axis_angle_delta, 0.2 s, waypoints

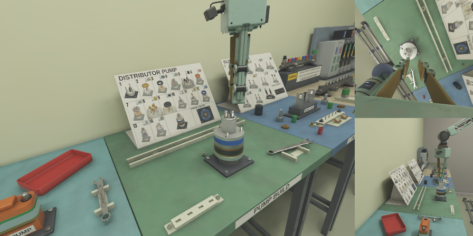R 609 -441 213, 0 0 -100, 5 -100 0, 32. Base. Camera 695 54 344, 17 -91 -37, -99 -15 -9

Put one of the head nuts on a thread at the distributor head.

position: -2.6 -3.4 -3.0; rotation: 0.01 0.04 1.00 14.1; gripper: 2.8
base: 0.0 0.0 0.0
